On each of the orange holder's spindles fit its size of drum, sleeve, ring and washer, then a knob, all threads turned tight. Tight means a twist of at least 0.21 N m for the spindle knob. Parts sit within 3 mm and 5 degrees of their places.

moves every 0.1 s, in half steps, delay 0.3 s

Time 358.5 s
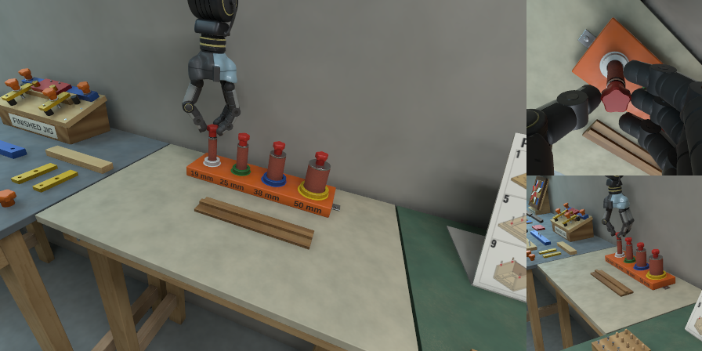C529 R472559419501600501592499540031t500474676i530518676m500528679r470518676e436411341

R502502498500394500500m500498500
R500502500498396500500
R500500500498396500500
R500500500500394500500
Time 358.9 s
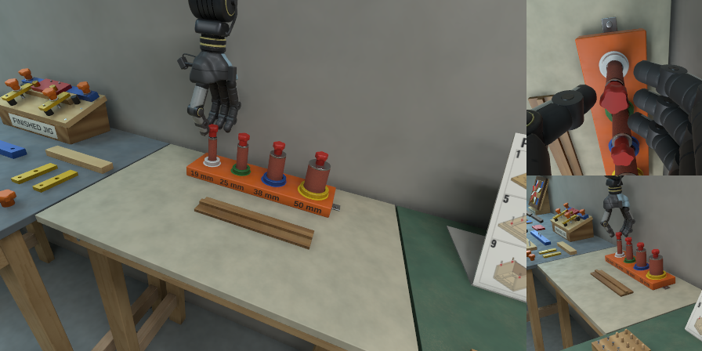C529 R472559419501600500540499592037t500470676i530527677m500530678r470527677e445411338

R500500498500394500500
R500500498500396500500e553512480
R500500500498396500500
R502502500498394500500
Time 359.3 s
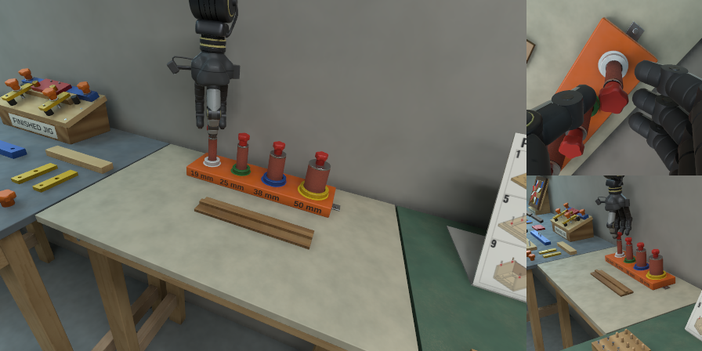C529 R472559419500600501467500594036t500469676i530528678m500529678r470528678e453412335

R500502500498394500500
R498500500500394500500
R500500498500396500500
R502500498498396500500
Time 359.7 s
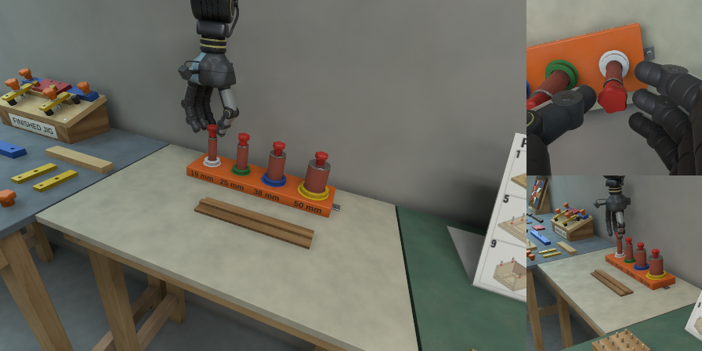C529 R473559419501600500412500547036t500469676i530528678m500529678r470528678e463415331

R500500500498396500500
R498502500500398502500
R500502498500398502500e552528482
R500502500500398500500
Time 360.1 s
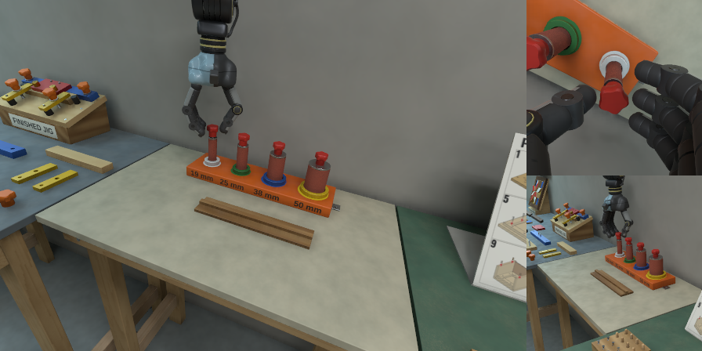C529 R473559419501600500401501485036t500469676i530528678m500529678r470528678e472418328

R500500500498400500500t500501500i500499500m500498500r500499500
R498500500498402500500t500505500i500496500m500494500r500496500
R500500500500402500500e546534483
R500502500500422500500t500505500i500496500m500494499r500496500
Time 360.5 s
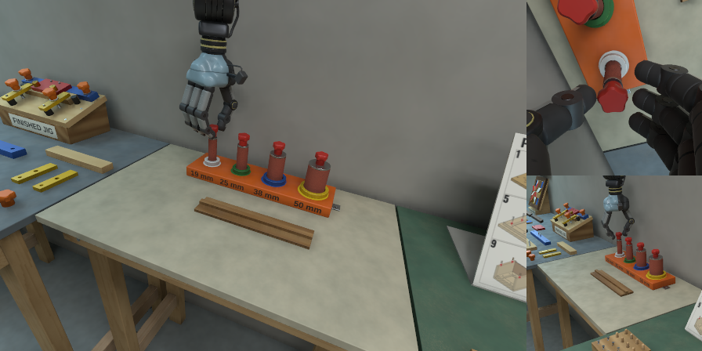C529 R473559419500600501443501418036t500469676i530528678m500529678r470528678e482423324

R500502500500460500500t500501500i500496500m500494499r500496500
R498500500t500499500i500496500m500495500r500496500
Ri500496500m500499500r500496500
Rt500503499i500501500r500501500
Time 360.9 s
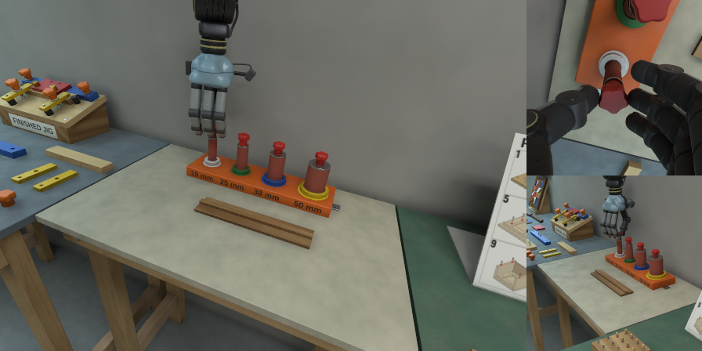C529 R473559419500600500499500400027t500473676i530524678m500524678r470524678e490429322

R500500500500506500500t500509497i500499499m500497498r500499499
R500500500500538500500t500513496i500498499m500495498r500497499
R500500498500574500500i500496499m500494498
R500500498500596500500r500497499
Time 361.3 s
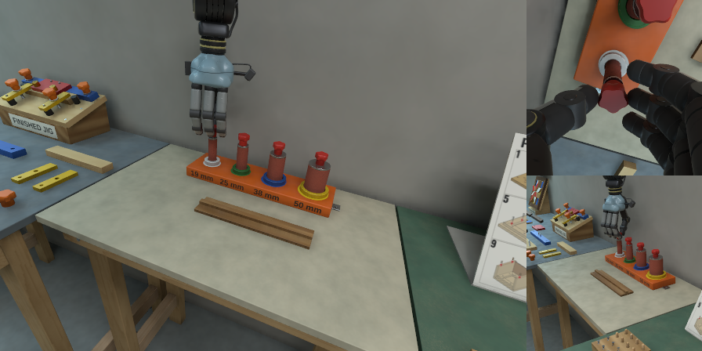C529 R472559419500600500500500400027t500472676i530521678m500523678r470521678e491429321

R500500498502602500500m500493498
R500498496502604500500t500511497
R498498496500604500500r500499500
R498498496500604500500
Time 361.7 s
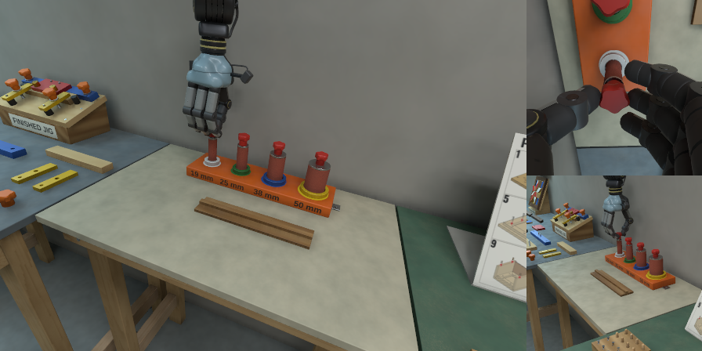C529 R472559419500600500452500412025t500475675i530518677m500523678r470518677e486426323

R498498496500604500500e458478513
R498498496500604500500
R498498496500604500500
R496498498500606500500t500511497i500499500m500491498r500499500
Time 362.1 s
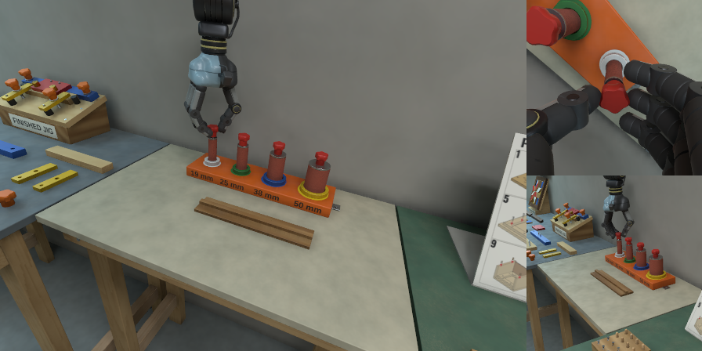C529 R473559420500600501406500466025t500475676i530518677m500523678r470517676e476420326

R496498498500608500500
R496496498502608500500i500498500
R496498500502608500500m500490497r500499500
R494498499500608500500m500489497r500499500
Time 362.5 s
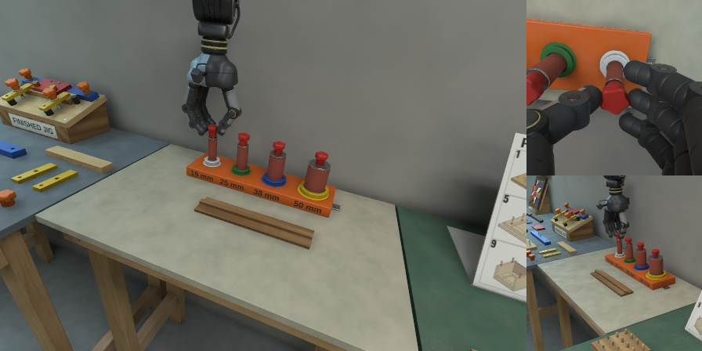C529 R473560419500600500407500537024t500476676i530517676m500523678r470517676e468416329

R496498502500608500500t500511497i500499500
R496496502500608500500m500488497r500499500
R496496502502608500500
R496496502502608500500
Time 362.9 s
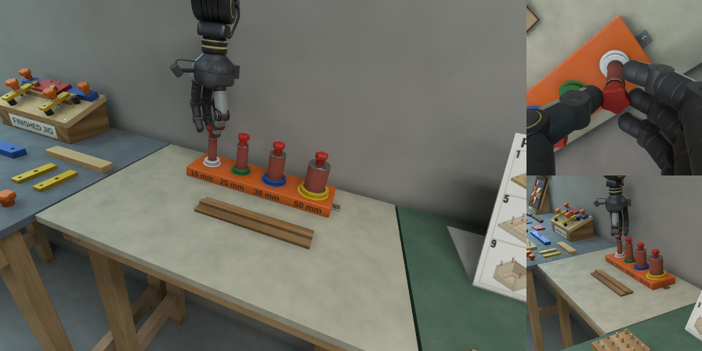C529 R473560419500600500457500590024t500477676i530516676m500524679r470516676e458413333

R496496502500608500500t500509497m500490497
R496498503500608500500t500507497i500501500m500491497r500501500
R498498504500608500500t500506498i500502501r500502501
R498496502502608500500t500505498e460498515
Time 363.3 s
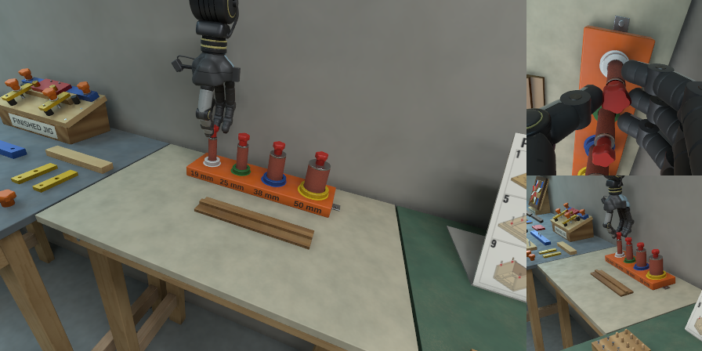C529 R473560419500600500530499596024t500477676i530515676m500524679r470515676e449411336

R498496502502608500500m500490497
R498496502502608500500i500501500
R498496502500594500500t500504499m500494498
R498496502500556500500t500501500m500499500
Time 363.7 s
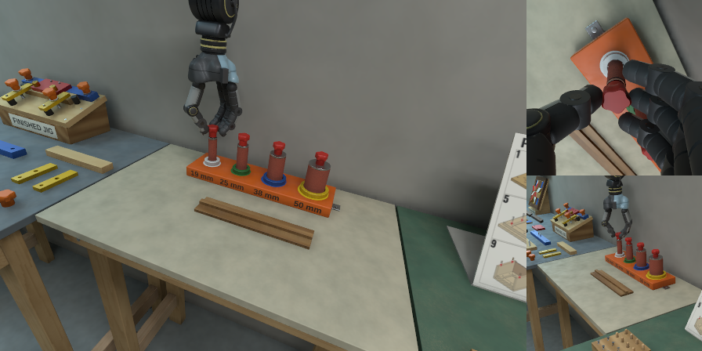C529 R473560419500600500587500550024t500477676i530517677m500524679r470517677e440411340

R500498500500518500500t500499500m500501500
R500498500500498500500r500501500
R500498500500482500500t500499500i500501500r500502500
R500500500500446500500t500499500i500502500m500501500
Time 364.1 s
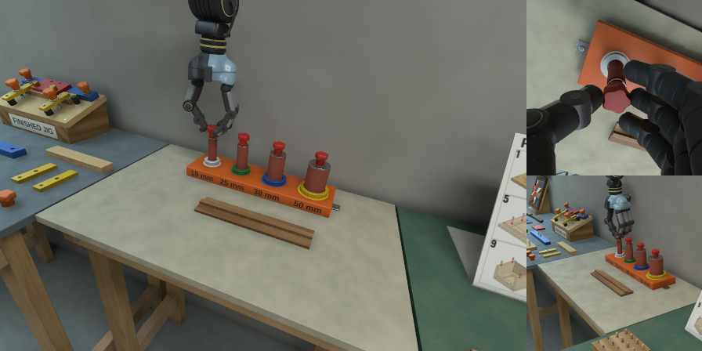C529 R472559419500600500600500499026t500477676i530517677m500526680r470517677e432411343

R500500498500412500500t500496500i500504500m500504499r500504500
R500500498500396500500t500493500i500509501m500506499r500509501
R500500500500394500500i500509501m500504499r500509501
R500500500500394498500m500500499
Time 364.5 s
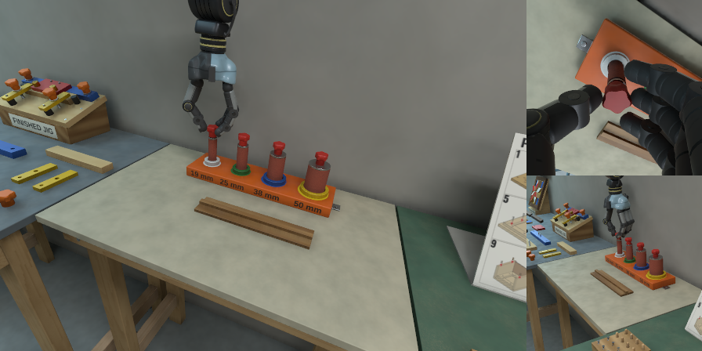C529 R472559419500600500597500523029t500475676i530518677m500527680r470518677e434411342

R502502498498394498500t500499499r500504500
R500500498498396500500i500502500e551504482
R500500500498396500500m500498500
R502500500500396500500
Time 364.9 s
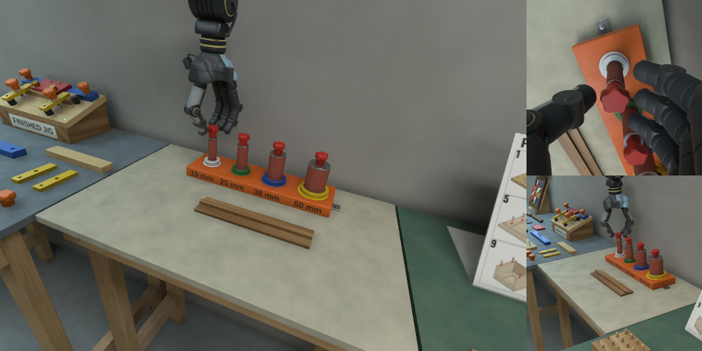C529 R472559419500600501563499577039t500469676i530527678m500531679r470526678e443411339

R500500500500394500500
R500500498498394500500
R500500498498394500500
R500502500498396500500
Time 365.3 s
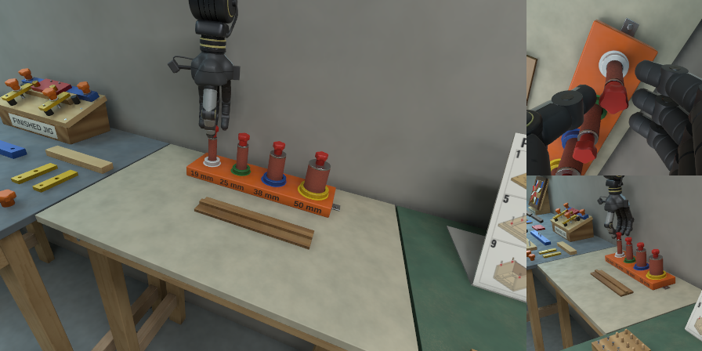C529 R472559419501600500486500599036t500470676i530528678m500529678r470528678e452412335

R500502500500396502500
R500502500500394502500
R502500498500394500500e553520480
R500500500498394500500
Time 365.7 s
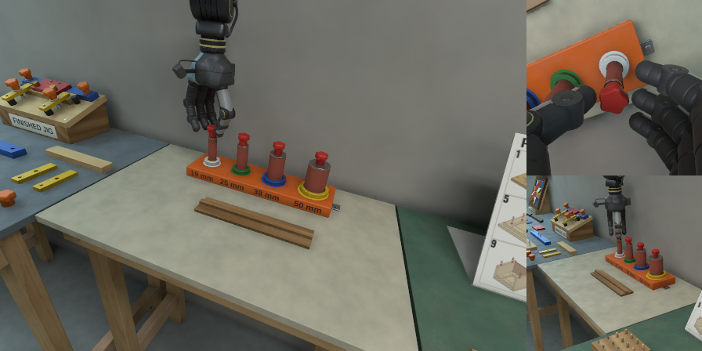C529 R472559419501600500423501563036t500470676i530529678m500528678r470528678e461413332

R500500500498396500500
R500500500500396500500
R500502498500398500500
R500500498500400500500
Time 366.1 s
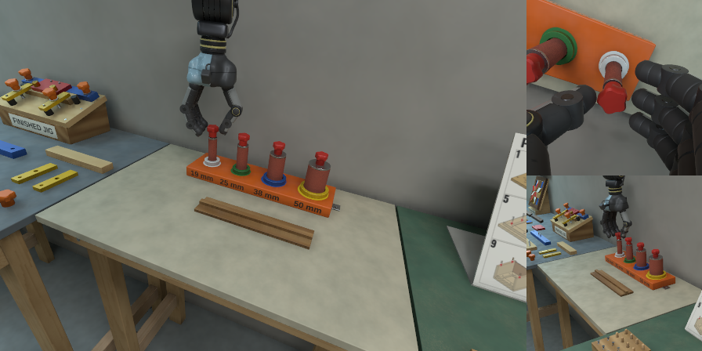C529 R472559419500600500400500494036t500470676i530529678m500528678r470528678e471417328

R498502500498400500500
R498502500498400500500t500501500i500498500m500498500r500499500e548532484
R500502500500400502500t500504500i500495500m500495500r500495500
R502500500500402502500m500495500
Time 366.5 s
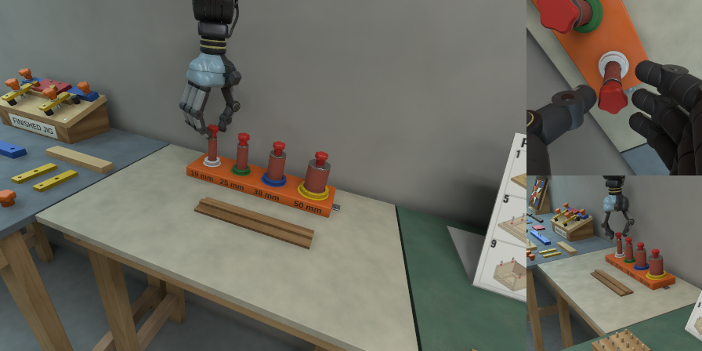C529 R472559419500600500429501430036t500470676i530529678m500528678r470528678e480422325

R500500500500424500500t500504500i500495500m500495500
R498500500500460500500t500499500i500495500m500495500r500495500
R498500500500488500500i500495500m500495500
Rt500500501i500501500m500499500r500499500
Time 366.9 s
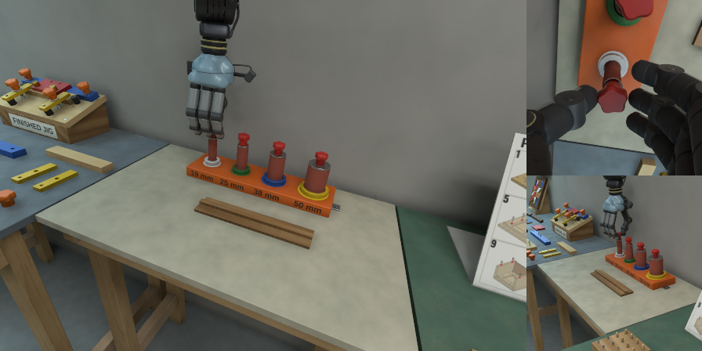C529 R473559419500600500490500401029t500472676i530524678m500524678r470525678e489428322

Rt500505499i500499500m500498499
R500500500500508500500t500508498i500499499m500497498r500499499
R500500500500538500500t500506498r500499499
R500500500500574500500m500496499
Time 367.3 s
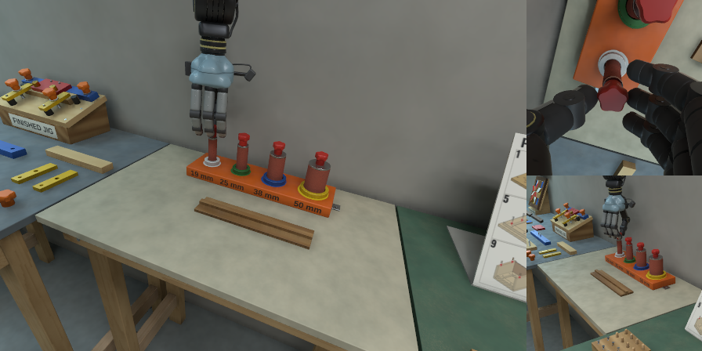C529 R472559419500600500500500400028t500471676i530521678m500523679r470521678e491430321

R500500500500596500500t500506499i500498500m500495499r500499500
R500500498500602500500t500507498i500498500m500494499r500498500
R500500498502602500500t500508498i500498500
R500498498500602500500t500509497i500498499m500493498r500497499e458472513
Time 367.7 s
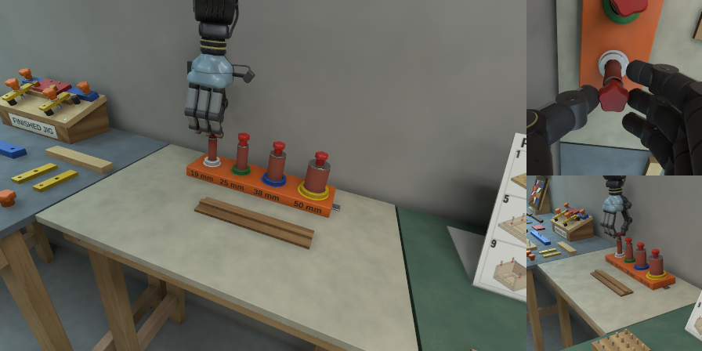C529 R472559419500600500467500406026t500473675i530520677m500523678r470521677e488427322

R500498498500602500500t500511497i500497499m500492498
R500500498500602500500i500498499
R498498496500604498500i500498500r500498500
R498498496500604500500t500511497
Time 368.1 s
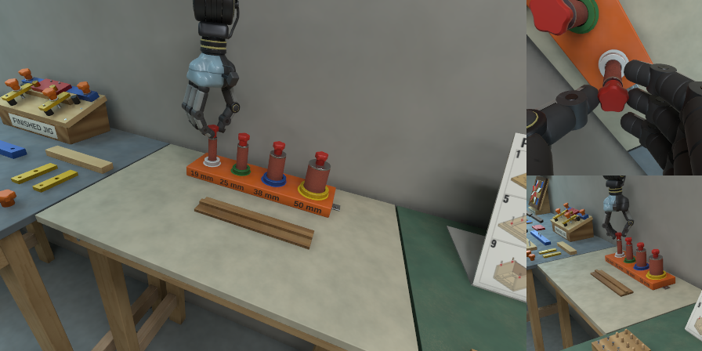C529 R472560419500600500414500450025t500474676i530517677m500522678r470518677e479422325

R498498496500604500500i500499500m500491497
R498498496500606500500e456484513
R496498498500608500500i500499500m500489497r500499500
R494498497500608500500i500498500m500488497
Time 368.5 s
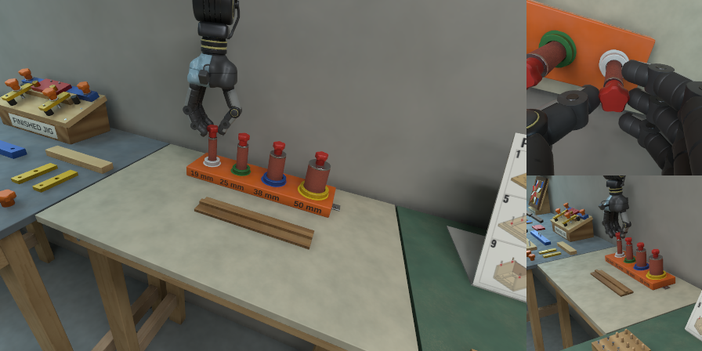C529 R473560419500600500402500519025t500475676i530515677m500523679r470516676e470417329

R494498497500606500500r500499500
R494498497500606500500
R494498499500606500500
R494496499500608500500
